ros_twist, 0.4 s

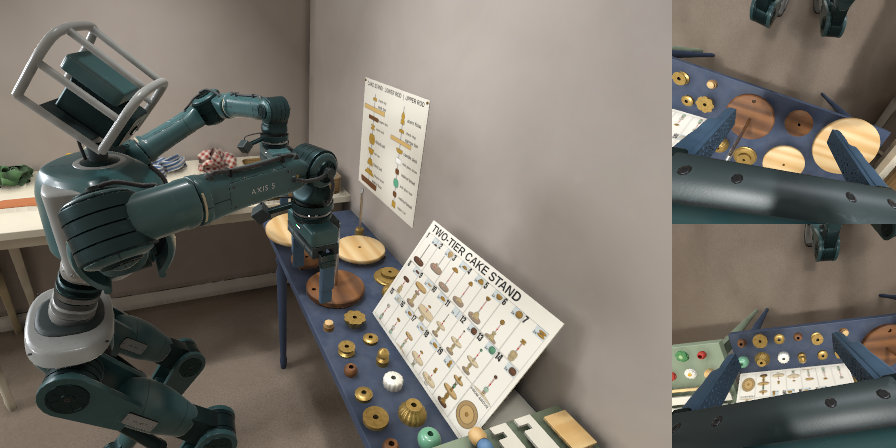R 342 -421 307, 0 0 -100, 0 100 0, 110. L 417 -17 306, 0 0 -100, 0 100 0, 110. Base. Camera 84 -1002 735, 41 79 -45, 89 -44 4

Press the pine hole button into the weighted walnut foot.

right_twist: {linear: {x: 0.000, y: 0.000, z: 0.000}, angular: {x: 0.00, y: 0.00, z: 0.00}}
right_gripper: {position: 0.110}
left_twist: {linear: {x: 0.000, y: 0.000, z: 0.000}, angular: {x: 0.00, y: 0.00, z: 0.00}}
left_gripper: {position: 0.110}
cmd_vel: {linear: {x: 0.131, y: -0.050}, angular: {z: -0.450}}
